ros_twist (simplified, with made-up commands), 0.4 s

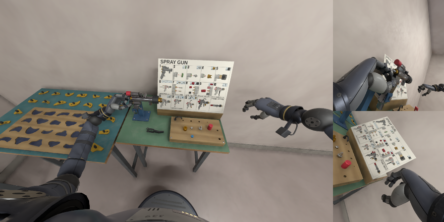R 546 -362 972, 41 1 -91, 72 61 33, 30, tips 15 24 125, 24 69 126, 6 69 125, -10 40 66, -22 39 59. L 531 252 991, 4 -100 1, -79 -4 -61, 12, tips 23 -33 124, 24 -59 125, 6 -59 125, -9 -40 58, -21 -40 53. Base. Camera 128 9 1393, 67 8 -74, 12 -99 0

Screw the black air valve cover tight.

right_twist: {linear: {x: 0.000, y: 0.000, z: 0.000}, angular: {x: 0.00, y: 0.00, z: 0.00}}
right_gripper: {position: 0.030}
right_thumb: {thumb_x: 0.000, thumb_y: 0.000, thumb_z: 0.000}
right_index: {index_x: 0.000, index_y: 0.000, index_z: 0.000}
right_middle: {middle_x: 0.000, middle_y: 0.000, middle_z: 0.000}
right_ring: {ring_x: 0.000, ring_y: 0.000, ring_z: 0.000}
right_little: {little_x: 0.000, little_y: 0.000, little_z: 0.000}
left_twist: {linear: {x: 0.002, y: 0.000, z: 0.001}, angular: {x: 0.00, y: 0.00, z: 0.00}}
left_gripper: {position: 0.016}
left_thumb: {thumb_x: 0.027, thumb_y: 0.058, thumb_z: 0.020}
left_index: {index_x: 0.006, index_y: -0.033, index_z: 0.010}
left_middle: {middle_x: 0.000, middle_y: -0.027, middle_z: 0.010}
left_ring: {ring_x: 0.001, ring_y: 0.001, ring_z: 0.004}
left_little: {little_x: 0.000, little_y: 0.000, little_z: 0.000}
cmd_vel: {linear: {x: 0.000, y: 0.000}, angular: {z: 0.000}}
